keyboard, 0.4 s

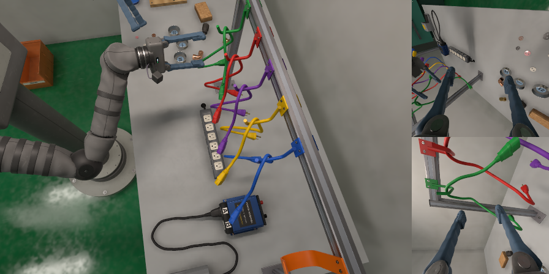R -1 580 503, 94 14 30, -2 93 -37, 76. L -236 678 703, 47 71 -53, -4 62 79, 124. Camera 910, 3 94 34, 100 -3 0

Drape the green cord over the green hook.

R> a67 r1 s22
